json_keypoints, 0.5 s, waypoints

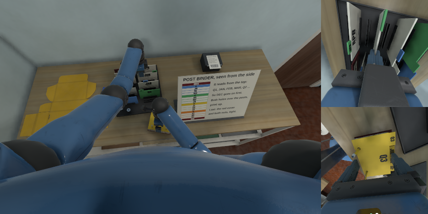R 352 2 52, -1 0 -100, 99 -16 -1, 94. L 657 121 93, 0 -1 -100, -99 -14 0, 3. Base. Head 0 66. Camera 90 0 855, 41 0 -91, 0 -100 0
{"right": {"points": [353.5, 2.3, 171.8, 295.8, 11.7, 52.6, 408.2, -7.0, 51.2]}, "left": {"points": [656.5, 121.6, 213.3, 645.0, 119.3, 93.3, 668.1, 122.6, 93.3]}, "base": [0.0, 0.0, 0.000], "head": [0.000, 1.151]}

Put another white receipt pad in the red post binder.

{"right": {"points": [341.5, -27.7, 215.0, 288.6, -1.0, 96.1, 401.5, 12.5, 103.5]}, "left": {"points": [636.5, 123.0, 295.0, 635.5, 116.9, 174.7, 655.1, 120.7, 176.0]}}
